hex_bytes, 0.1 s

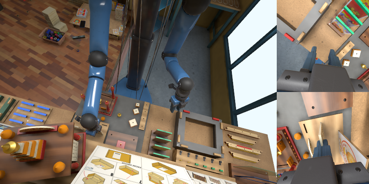R -152 906 177, 0 100 0, -23 0 -97, 4. L 331 788 295, 8 97 -24, -95 0 -30, 35. Base. Camera 1822, 11 89 45, 99 -13 0

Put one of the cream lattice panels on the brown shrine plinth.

8008007C0800800800FFF800800800800800800A19800800800
